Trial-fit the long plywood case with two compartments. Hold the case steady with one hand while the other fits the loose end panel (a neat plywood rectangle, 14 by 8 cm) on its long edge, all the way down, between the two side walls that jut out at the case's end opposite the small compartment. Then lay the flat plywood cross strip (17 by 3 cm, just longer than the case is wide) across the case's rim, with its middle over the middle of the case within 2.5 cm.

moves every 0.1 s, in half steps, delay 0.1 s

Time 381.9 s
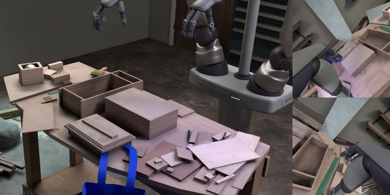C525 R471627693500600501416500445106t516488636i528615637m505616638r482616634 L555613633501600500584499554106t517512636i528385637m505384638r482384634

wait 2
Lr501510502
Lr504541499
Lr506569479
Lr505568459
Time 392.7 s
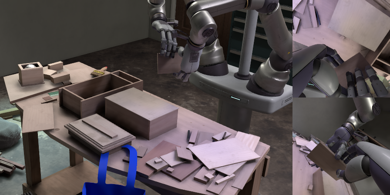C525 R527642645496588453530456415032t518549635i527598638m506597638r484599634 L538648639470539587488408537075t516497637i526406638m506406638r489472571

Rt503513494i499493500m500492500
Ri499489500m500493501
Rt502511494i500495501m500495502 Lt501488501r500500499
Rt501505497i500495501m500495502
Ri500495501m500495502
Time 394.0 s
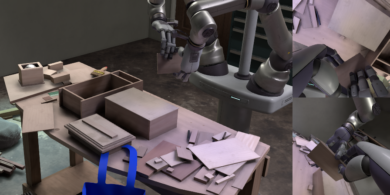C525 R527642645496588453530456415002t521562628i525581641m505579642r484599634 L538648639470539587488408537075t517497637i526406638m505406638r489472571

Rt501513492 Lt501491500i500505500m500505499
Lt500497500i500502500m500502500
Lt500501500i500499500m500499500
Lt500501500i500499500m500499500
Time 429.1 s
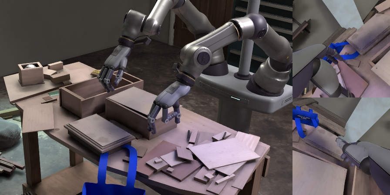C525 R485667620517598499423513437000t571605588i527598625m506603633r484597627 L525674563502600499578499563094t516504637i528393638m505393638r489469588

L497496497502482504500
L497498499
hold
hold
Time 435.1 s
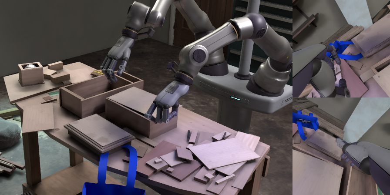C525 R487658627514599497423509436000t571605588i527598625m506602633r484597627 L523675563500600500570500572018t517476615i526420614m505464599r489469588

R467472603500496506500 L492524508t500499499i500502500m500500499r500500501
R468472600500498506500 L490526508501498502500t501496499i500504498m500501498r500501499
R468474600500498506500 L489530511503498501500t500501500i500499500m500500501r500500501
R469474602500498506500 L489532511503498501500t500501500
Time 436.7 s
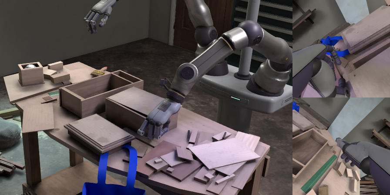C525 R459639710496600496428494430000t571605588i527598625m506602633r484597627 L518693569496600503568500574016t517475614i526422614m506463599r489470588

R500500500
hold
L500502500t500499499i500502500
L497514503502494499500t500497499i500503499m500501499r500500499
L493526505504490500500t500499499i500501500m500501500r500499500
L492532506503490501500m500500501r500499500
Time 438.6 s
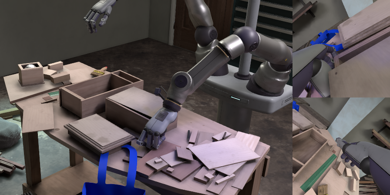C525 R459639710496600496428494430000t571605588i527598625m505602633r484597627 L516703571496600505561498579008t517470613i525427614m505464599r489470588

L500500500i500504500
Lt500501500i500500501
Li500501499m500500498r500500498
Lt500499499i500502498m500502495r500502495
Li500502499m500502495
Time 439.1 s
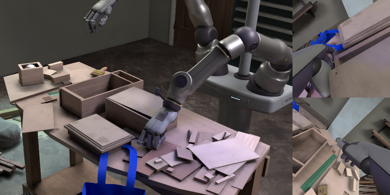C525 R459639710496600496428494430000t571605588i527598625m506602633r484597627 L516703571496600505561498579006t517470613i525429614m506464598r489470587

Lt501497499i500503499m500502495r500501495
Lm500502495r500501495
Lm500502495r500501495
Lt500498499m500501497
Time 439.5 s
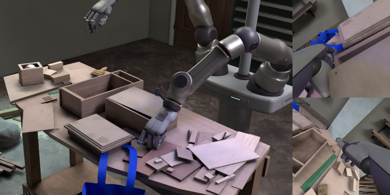C525 R459639710496600496428494430000t571605588i527598625m505602633r484597627 L516703571496600505561498579004t518469613i525430613m505467591r489472581

L499500498496500502500t500499500i500501500m500499501r500500501
L499502498495498504500t500501500i500499500m500499503r500499503
L500502500495498504500t500502500i500499500m500499503r500499503
L501504502495500504500t500503500i500498499
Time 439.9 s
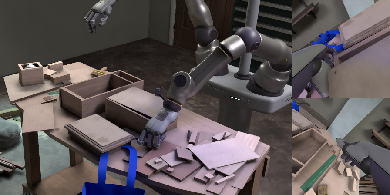C525 R459639710496600496428494430000t571605588i527598625m505602633r484597627 L516703571494600503561501579004t518469612i525429614m505467592r489472581

hold
hold
L500504500498500501500t500502501i500499500
hold
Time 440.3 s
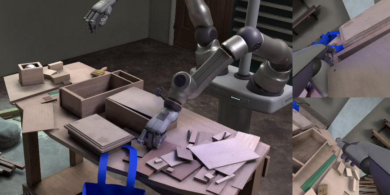C525 R459639710496600496428494430000t571605588i527598625m505602633r484597627 L516703571493600501561503579007t518470612i525427613m506466592r489471582

Lt500503501
L500506500502500499500t500499501i500502501m500497506r500498507
L499504498503500497500t500497501i500504501
L500502500507500495500r500498505
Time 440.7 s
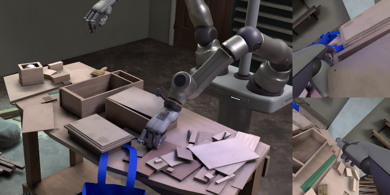C525 R459639710496600496428494430000t571605588i527598625m505602633r484597627 L516703571493600501561503579007t518470612i525428614m505465596r489470586

L498502501507502495500t500496500i500505500
L498504501t500500499i500501499
L498504501502500499500t500498498i500502498m500502496r500501496
Lm500502495r500502495
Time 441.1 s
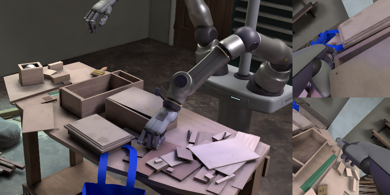C525 R459639710496600496428494430000t571605588i527598625m506602633r484597627 L516703571496600505561499579006t517469613i525430614m506463598r489469588

L500502500t500497499i500503499m500502495r500502495
Lm500502495r500501495
Lm500502495r500501495
Lm500502495r500501495
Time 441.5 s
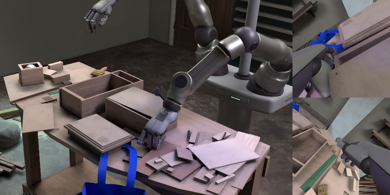C525 R459639710496600496428494431000t571605588i527598625m506602633r484597627 L516703571496600505561498579004t518468612i525430613m506466591r489471581

Lm500501495r500501495
Lm500501495r500501495
hold
Lm500500496r500500497
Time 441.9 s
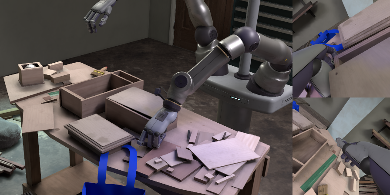C525 R459639710496600496428494431000t571605588i527598625m505602633r484597627 L516703571496600505561498579003t518468613i525430613m505468585r489472575

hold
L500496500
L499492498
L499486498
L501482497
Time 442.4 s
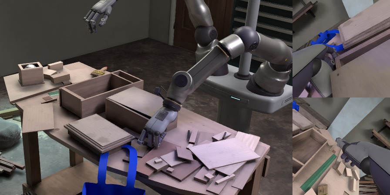C525 R459639710496600496428494430000t571605588i527598625m505602633r484597627 L516702571496600505561498579003t518468613i525430614m506468582r489472573

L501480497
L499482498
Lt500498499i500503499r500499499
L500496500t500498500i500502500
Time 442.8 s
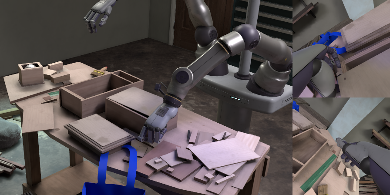C525 R459639710496600496428494430000t571605588i527598625m505602633r484597627 L516698570496600505561498579000t517467612i525433613m505468582r489472573

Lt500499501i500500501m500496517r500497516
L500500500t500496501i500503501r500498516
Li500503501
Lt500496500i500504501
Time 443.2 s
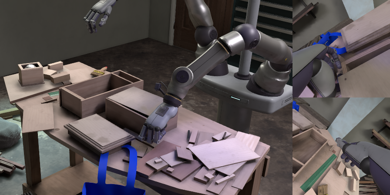C525 R459639710496600496428494430000t571605588i527598625m505602633r484597627 L516698570496600505561498579000t518464613i524435613m505465597r489470587

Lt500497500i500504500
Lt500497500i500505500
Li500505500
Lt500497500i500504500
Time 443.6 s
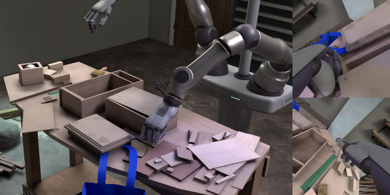C525 R459639710496600496428494430000t571605588i527598625m506602633r484597627 L516698570496600505561498579000t518459613i524441614m505464599r489470588

R502502495 L500496500t500505500i501493500
R508504477499500498500 L501486497t500510501i501486500
R515508453500502496500 L503472497t500514502i502482500
R526512426500502496500 L507462495t500514503i502483500
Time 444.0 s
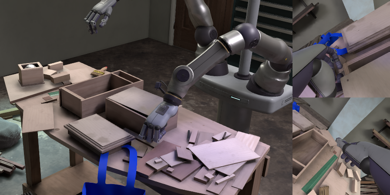C525 R460639707497600496428495431000t571605588i527598625m505602633r484597627 L516696570496600505561498579001t518465613i525432614m505464599r489470588

R531514409500502496500 L507456495t500510502
R534516399500502494500 L510454492503502503500
R534520399500502494500 L511454489506504508500i500499500
R536518398500502494500 L516454487510506513500
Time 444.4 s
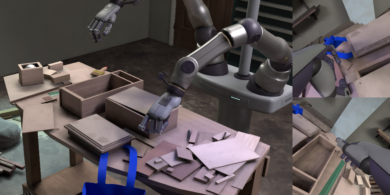C525 R467643687501600497427499432000t571605588i527598625m505602633r484597627 L518686568494600507562498579019t518477616i526419614m505464599r489470588

R535520401500502494500 L520454485514506518500
R533520402500504494500 L520458485514506518500
R535522401500504494500 L516460487513506516500
R534522399500502494500 L513470490510504513500
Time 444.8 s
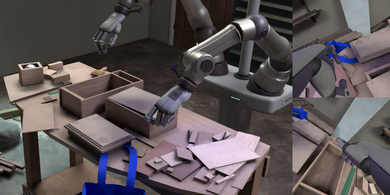C525 R475647664506600497425503434000t571605588i527598625m505602633r484597627 L521676566482597516565500576020t518478616i526419614m506464599r489470588

R533522402500502494500 L507480495506504508500
R535524401500502494500
R534524404498502494500
R533526402500502494500
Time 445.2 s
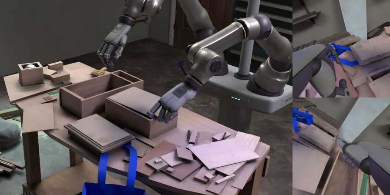C525 R483652643511599498424507435000t571605588i527598625m506602633r484597627 L522672565477595520567500574020t518478616i526419614m505464599r489470588

R533528402500502494500
R534528399500502494500
R535528401500502494500
R535532401500502496500
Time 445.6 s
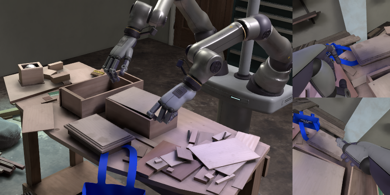C525 R491658621516599498424511436000t571605588i527598625m505602633r484597627 L522672565477595520567500574020t518478616i526419614m505464599r489470588

R528536412500502496500
R521550437499500492500
R514566462499500492500
R508572477501500491500
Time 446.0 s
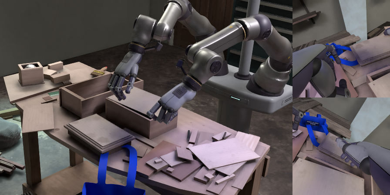C525 R497669604521598498424515437000t571605588i527598625m505602633r484597627 L522672565477595520567500574020t518478616i526419614m505464599r489470588

R504570488501500491500
R502566495501498491500
R500556500501498493500
R500548500500500496500
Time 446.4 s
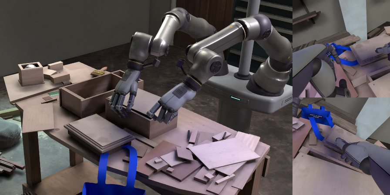C525 R498684602527596500426521437000t571605588i527598625m505602633r484597627 L522672565477595520567500574020t518478616i526419614m505464599r489470588

R500542500500500496500
R500530500
R500522500
R501516502
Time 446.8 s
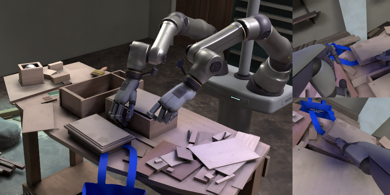C525 R499692602530595500426523437000t571605588i527598625m505602633r484597627 L522672565477595520567500574020t518478616i526419614m506464599r489470588

R501512502
R500506500
hold
hold
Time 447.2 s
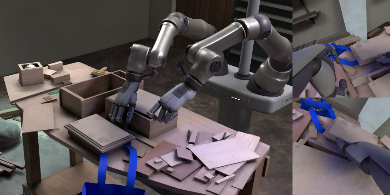C525 R499694602530595500426523437000t571605588i527598625m506602633r484597627 L522672565477595520567500574020t518478616i526419614m506464599r489470588

R503500497m500501500
R505500496
R507500495m500501501
R507500495m500501501
R505498496
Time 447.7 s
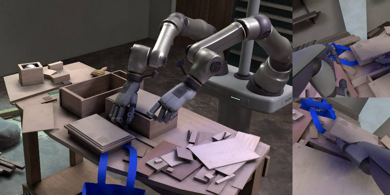C525 R499694602530595500426523437000t571605588i527598625m506603633r484597627 L522672565477595520567500574020t518478616i526419614m506464599r489470588

R501494497
R499488498
R500482500498500501500
R500478500
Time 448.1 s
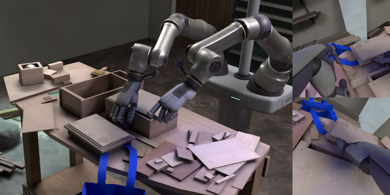C525 R500692601530595500426523437000t571605588i527598625m506603634r484597627 L522672565477595520567500574020t518478616i526419614m506464599r489470588

R501476497
R503474497
R503472497499500503500m500499499
R505472496
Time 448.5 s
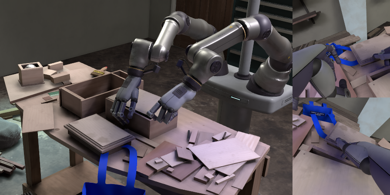C525 R500687601529596499426522437000t571605588i527598625m505603634r484597627 L522672565477595520567500574020t518478616i526419614m506464599r489470588

R507474495
R504474494
R504478494
R505486496
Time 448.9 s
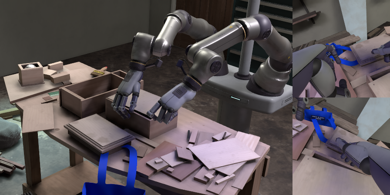C525 R501681599528596499426521437000t571605588i527598625m506602633r484597627 L522672565477595520567500574020t518478616i526419614m506464599r489470588

R503490497
R501494497498500501500
hold
hold
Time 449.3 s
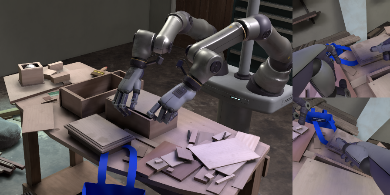C525 R502679599528596498426520436000t571605588i527598625m506602633r484597627 L522672565477595520567500574020t518478616i526419614m505464599r489470588

hold
Lt500501501i500499503
Lt501505510i500492514m500492511
Lt503516518i501479522m500477525
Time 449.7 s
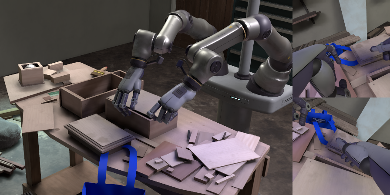C525 R502679599528596498426520436000t571605588i527598625m505602633r484597627 L522672565477595520567500574021t518478617i526418616m506464599r489470588

Lt498527518i503466516m500449535
Lt497528509i502476508m500432527
Lt500518502
Lt500507500m500470502
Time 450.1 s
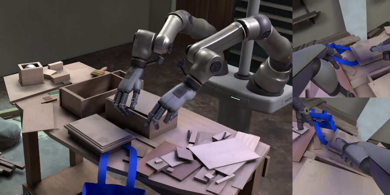C525 R502679599528596498426520436000t571605588i527598625m505602633r484597627 L522672565477595520567500574097t517508636i528385637m506403638r489470588

Lt500502499
Lm500496499
hold
hold
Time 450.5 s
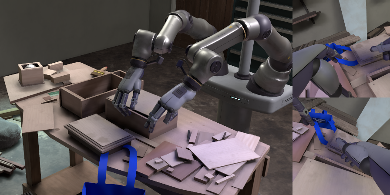C525 R502679599528596498426520436000t571605588i527598625m505602633r484597627 L522672565477595520567500574106t517512635i528385637m505384638r489470588

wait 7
R492514508 L500502500t499491502i499506501m500504501
R486526514502500499500 L498504501501500502500t499485502i499511501m500510501
R485534517 L495508504t500483501i499513500m500512500
R488538514501500497500 L495508504t500488500i499511500m500511500
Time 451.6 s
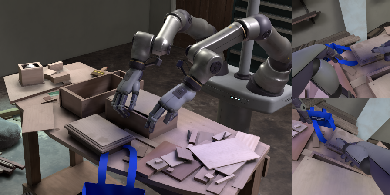C525 R500681600528596498426521436000t571605588i527598625m505602633r484597627 L522673565477595521567500574098t516504637i528391638m506389638r489470588

R492538508501500497500 L494510507503500501500t500490500i499511500m500511500
R499538503 L494514507t500488500i499512500m500512500
R500530500502500499500 L492516508t500486500i499511500m500512500
R500522500 L489516509501498502500t500489500i499511500m500512500
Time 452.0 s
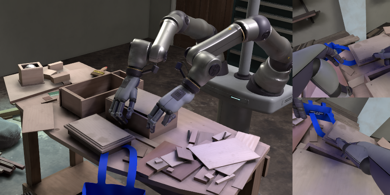C525 R499690602529596499426522436000t571605588i527598625m506602633r484597627 L521675566476595522567500574066t517488637i526407638m505404638r489470588

R500516500 L489518509t500491500i499512500m500513500
R501512502 L487520510503500503500t500502500i500501500m500501500
R500508500 L488524512t500494499i500504499m500504499r500500498
L489522511501500502500t500500499i500504500m500504500r500499500
